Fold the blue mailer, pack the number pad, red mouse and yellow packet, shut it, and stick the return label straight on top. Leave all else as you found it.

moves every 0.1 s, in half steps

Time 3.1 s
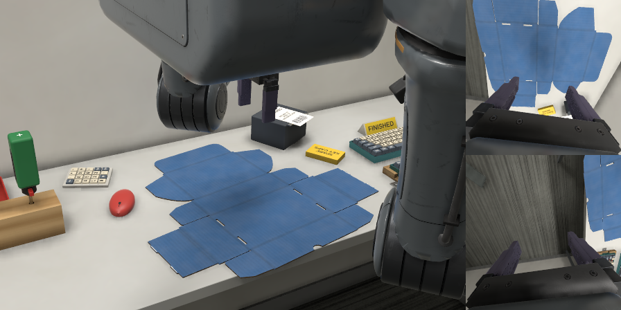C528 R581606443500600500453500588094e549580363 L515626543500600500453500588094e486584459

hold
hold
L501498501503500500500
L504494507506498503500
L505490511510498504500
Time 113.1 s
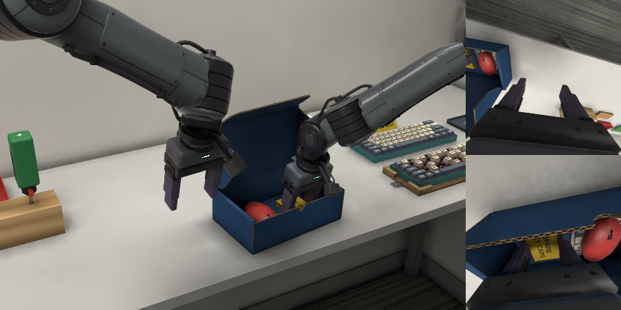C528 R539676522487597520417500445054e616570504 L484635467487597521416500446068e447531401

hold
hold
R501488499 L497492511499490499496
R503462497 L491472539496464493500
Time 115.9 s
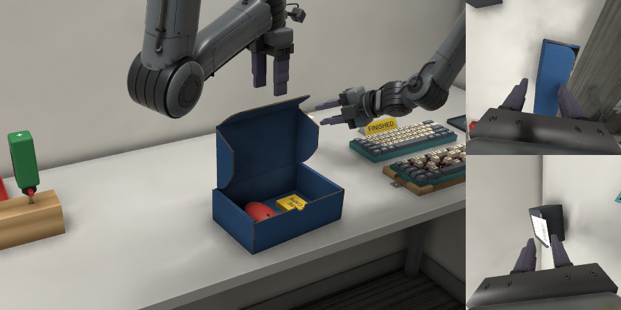C528 R560652599426542553534591476032e644555561 L522609533504600494555493417060e476578462

hold
L500522500499500499500
L502544496497498497500
L506552489
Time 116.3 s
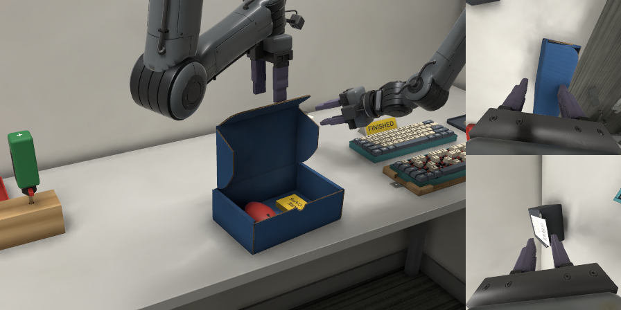C528 R560652599427542553534591475032e644555561 L522614532505600493555491417061e478578460

L509550486
L510548482
L515544478
L521540467
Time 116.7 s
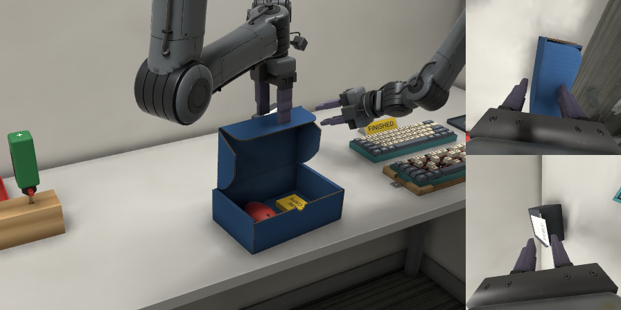C528 R561652599427542553534591475032e645555561 L525624528506600492556491417061e480578454

L525534462
L522532465
L518532472
L518538472507500507500
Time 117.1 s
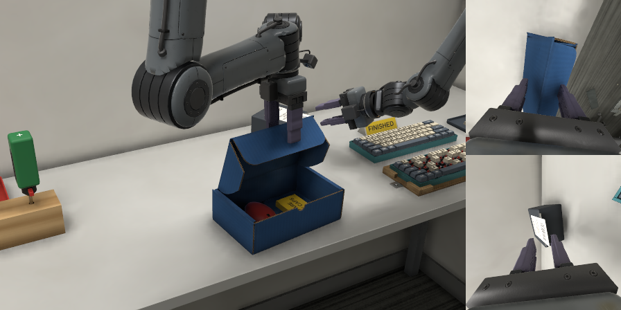C528 R561652599427542553534591475032e645555561 L529631521506600493556491417061e480577449

L520542472515502513500
L516544474518500513500
L515544478518500510500
L513542479515500510500
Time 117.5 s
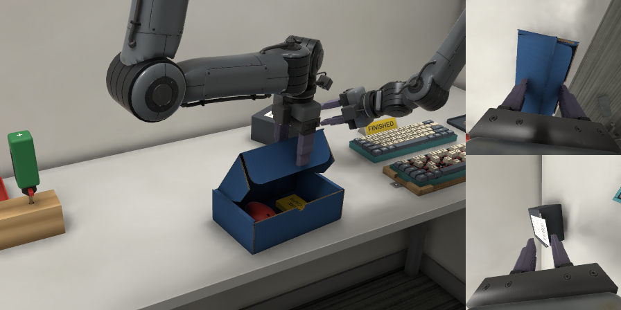C528 R561652599427542553534591475032e645555561 L534640515497600505555506417062e468576456

L510538482514500509497
L507536487514500509500e492500552
L506532489514500509500e504502551
L506528492511500509500e509502538
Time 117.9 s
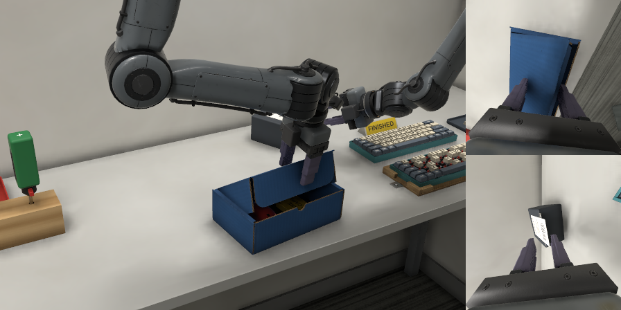C528 R561652599427542553534591475032e645555561 L536647512490598516554519418060e465575468

L503524494508500506500e512502522
L502522496506500503500e513504505
L503518494503500503518e514504495
L506512489499500501500e516504485
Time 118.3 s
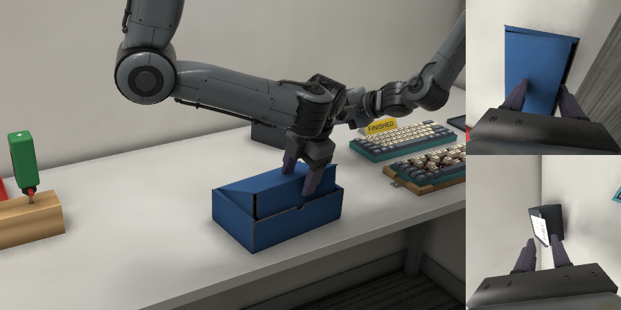C528 R561652599427542553534591475032e645555561 L537652510486597522554526420060e468576472

L509508483496500498534e513506473
L513508479493500496500e512506464
L515510481490500493500e511504454
L510512488486500491500
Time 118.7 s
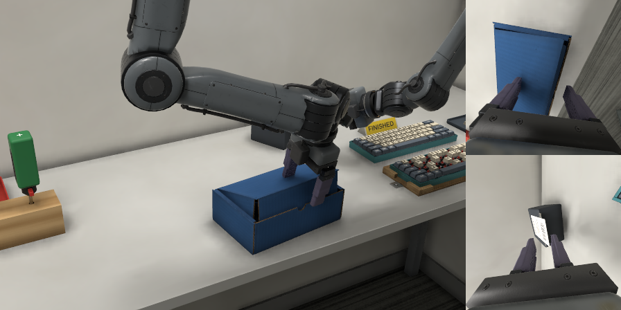C528 R561652599427542553534591475032e644555561 L539654507488598518554521419092e470577466

L504514493483500488500
L503516494481500485500
L502518496480500488500
L500516497485500490500
